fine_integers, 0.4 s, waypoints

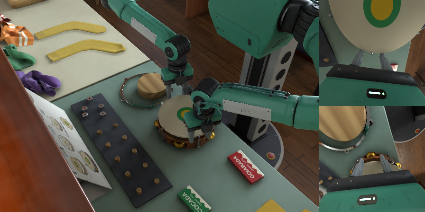R 417 -5 69, 1 4 -100, -95 30 0, 50. L 485 209 69, -2 -4 -100, -96 30 0, 50. Base. Camera 968 675 877, -40 -58 -71, -82 58 -1
41656,-494,6895,-18398,25050,438,5009,48455,20938,6886,18391,-24967,397,5008,0,0,0

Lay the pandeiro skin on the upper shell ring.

41680,50,5362,-18434,24819,659,4972,48295,20331,5277,18363,-24818,629,4979,11,-11,2
